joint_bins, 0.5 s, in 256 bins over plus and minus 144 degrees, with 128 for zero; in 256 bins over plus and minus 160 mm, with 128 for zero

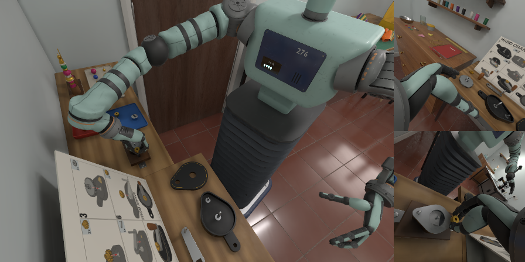R joints 72 35 -61 44 152 -122 -74, 531 -192 61, 0 0 -100, -74 68 0, 14, tips 12 24 105, 20 50 106, 6 50 105. L joints -51 83 19 144 1 -31 173, 339 323 154, 54 -71 -45, -72 -67 19, 81, tips 13 10 103, 18 -89 104, 3 -89 105. Torso joints 275. Base. Camera 682 184 601, -50 -42 -76, -71 70 8

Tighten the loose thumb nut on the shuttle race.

118 142 132 154 110 165 152 0 129 135 125 127 123 126 128 125 126 128 128 128 128 128 128 128 255 128 128 128 128 128 128 128 128 128 128 128 128 128
